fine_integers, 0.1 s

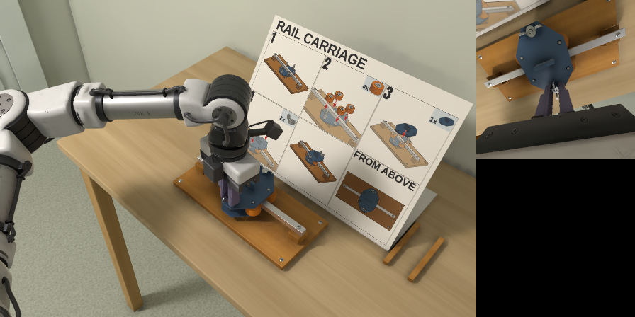R 700 43 71, 0 0 -100, -5 -100 0, 13. Base. Camera 334 -392 748, 47 52 -71, 75 -66 0
69984,4261,7101,-31379,826,-19,1279,0,0,0

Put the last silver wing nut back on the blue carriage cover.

70054,4323,7001,-31377,838,-52,3660,-3,8,3
